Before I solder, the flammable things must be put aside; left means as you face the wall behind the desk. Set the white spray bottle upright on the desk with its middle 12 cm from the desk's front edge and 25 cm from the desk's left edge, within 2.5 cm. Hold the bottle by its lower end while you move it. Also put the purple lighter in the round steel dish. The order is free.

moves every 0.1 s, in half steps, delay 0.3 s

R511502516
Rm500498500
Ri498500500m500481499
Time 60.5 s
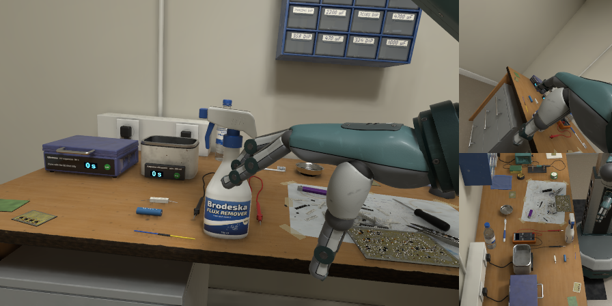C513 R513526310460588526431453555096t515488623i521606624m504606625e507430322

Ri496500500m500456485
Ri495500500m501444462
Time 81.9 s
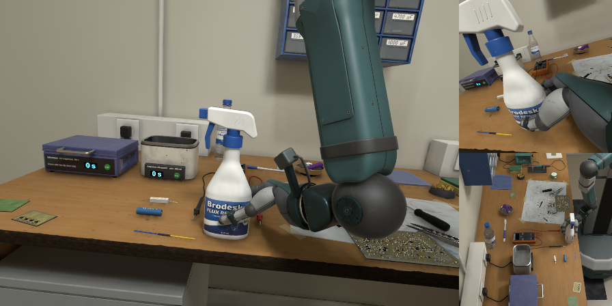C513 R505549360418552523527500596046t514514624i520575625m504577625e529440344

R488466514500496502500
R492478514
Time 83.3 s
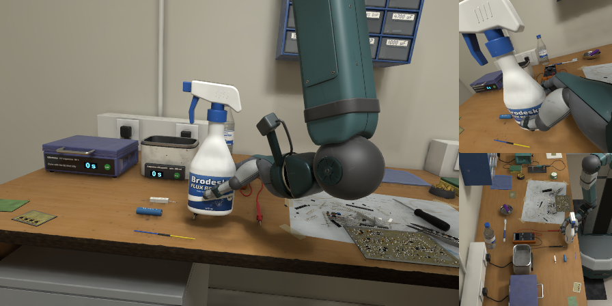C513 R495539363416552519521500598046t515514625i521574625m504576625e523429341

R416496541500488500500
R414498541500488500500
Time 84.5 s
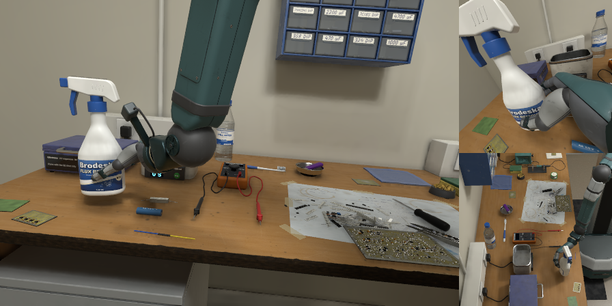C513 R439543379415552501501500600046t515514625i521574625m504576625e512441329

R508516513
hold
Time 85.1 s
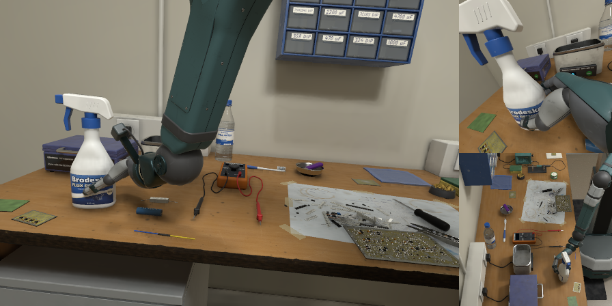C513 R437550380414552501501500600046t516514625i521574625m505576625e513448327

Rt500498500i500502500m500502500
Rt500496500i500504500m500504500
Rt500492500i500512500m500511500
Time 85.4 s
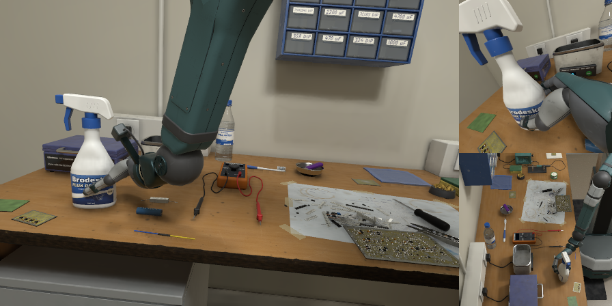C513 R437550380414552501501499600047t516513625i521574626m505576626e513448327

Rt499485499i500518499m500517499
Rt499490499i500514499m500513499
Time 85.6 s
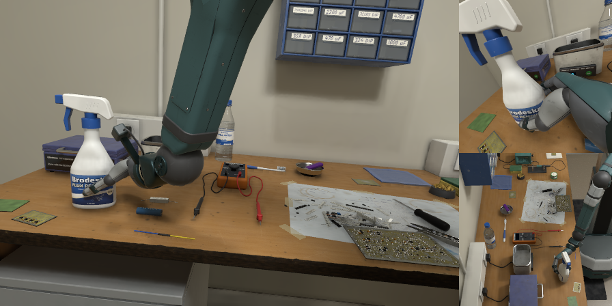C513 R437550380414552501501500600051t516511625i521576626m505578626e513448327

Rt500496500
Ri500502500m500502500
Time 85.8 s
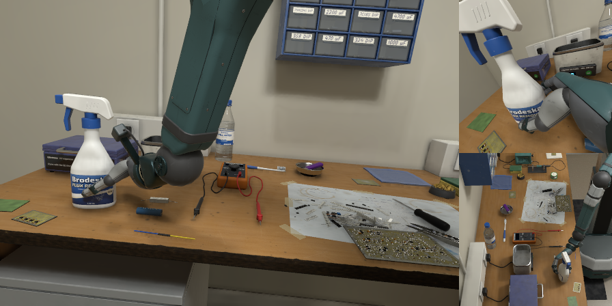C513 R437550380414552501501500600067t516504625i521586626m504586626e513448327

hold
R522500512
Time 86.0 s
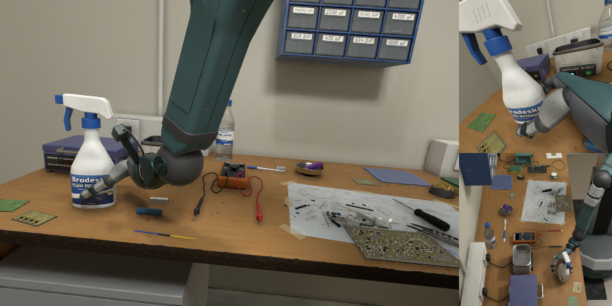C513 R437550380414552501501500600079t515499624i521593625m504593625e513448327

R547492512500504500500
R575484512500506500500
R595472512500510500500
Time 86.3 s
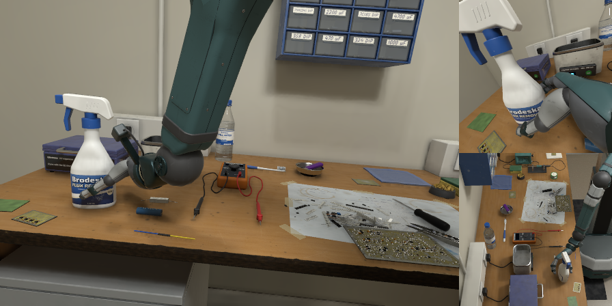C513 R437550380414552501501500600079t515500625i521593625m504594625e513447328

R603464511498512500500
R599458510498512500500
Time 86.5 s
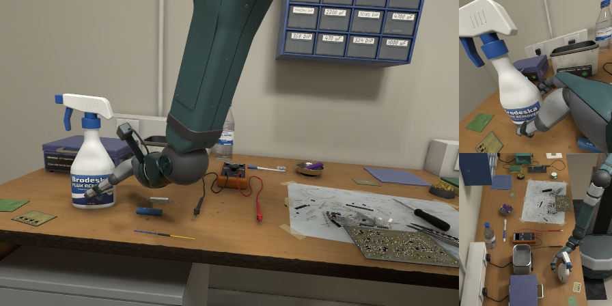C513 R443548380415552503503499600079t515500625i521593625m504594625e514442330

R587460510500510500500
R571466510500508500500
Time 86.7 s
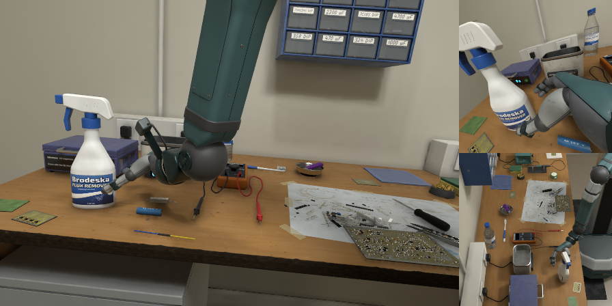C513 R453544381415552506507499600078t515500625i521593625m504594625e516435334

R548478510
R524492510
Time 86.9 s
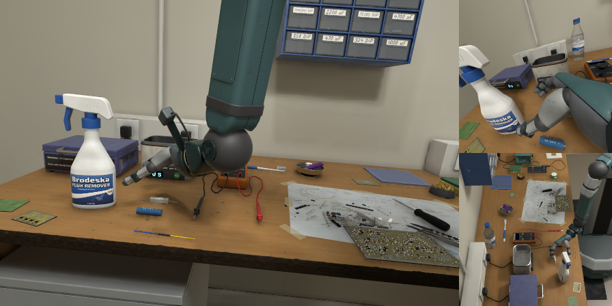C513 R462539381415552510511500599078t515500625i521593625m504594625e518428337

R512500510
hold
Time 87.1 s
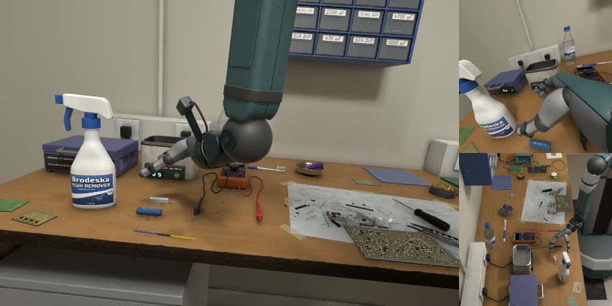C513 R469536381416552513514499599078t515500625i521593625m504594625e519425338

hold
hold
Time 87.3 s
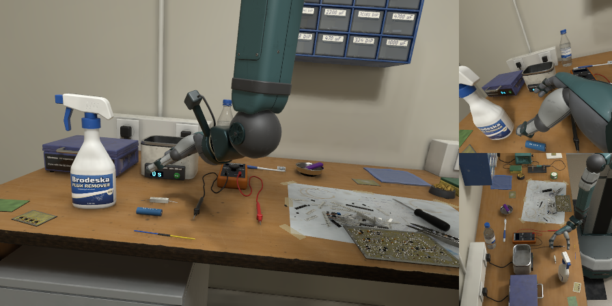C513 R469535381416552513515499599078t515500625i521593625m504594625e520424338

hold
R511504514500500500500
hold
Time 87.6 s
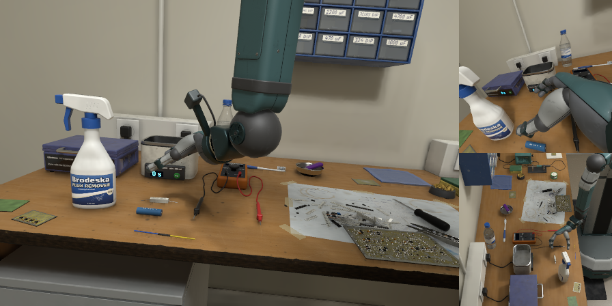C513 R469535381416552513515499599078t515500625i521593625m504594625e520424338

R510504512
hold
hold
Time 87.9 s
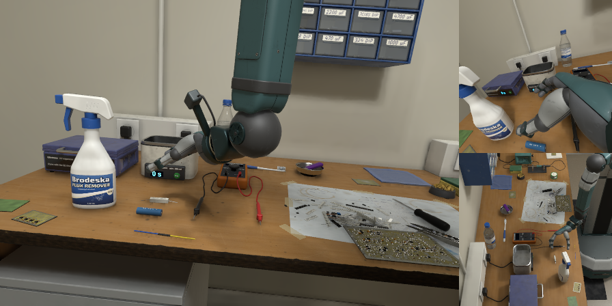C513 R470535381416552513515499599078t515500625i521593625m504594625e520424339

hold
hold
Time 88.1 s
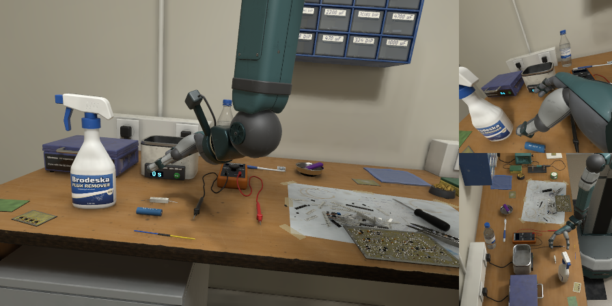C513 R470535381416552513515499599078t515500625i521593625m504594625e520424339

hold
hold
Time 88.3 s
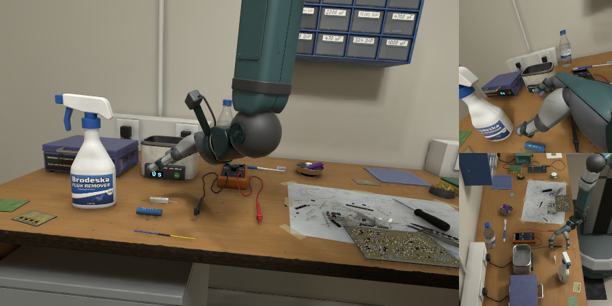C513 R470535381416552513515499599078t515500625i521593625m504594625e520424339

hold
hold
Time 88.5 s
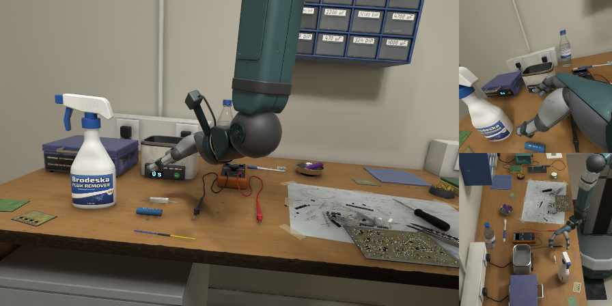C513 R470535381416552513515499599078t515500625i521593625m504594625e520424339

hold
hold
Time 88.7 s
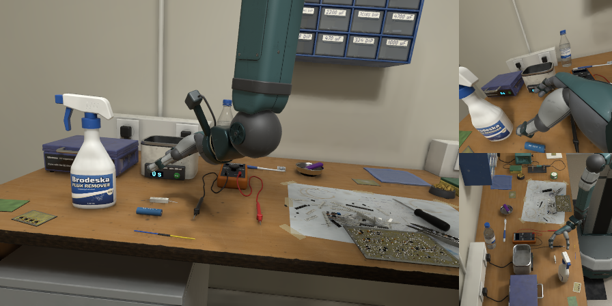C513 R470535381416552513515499599078t515500625i521593625m504594625e520424339

done
